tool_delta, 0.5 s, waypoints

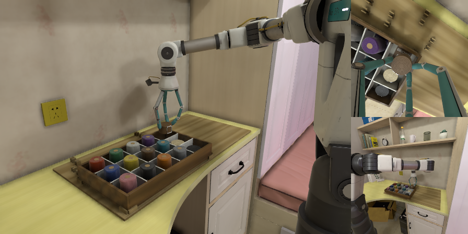R -28 386 1013, 0 100 1, 64 -1 77, 42, tips 0 -55 199, 12 6 199, -12 6 199. Base. Camera 494, 0 34 94, 100 0 0

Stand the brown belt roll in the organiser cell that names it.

R499490554501500500485t500512499i494491497m506492497 B500500500
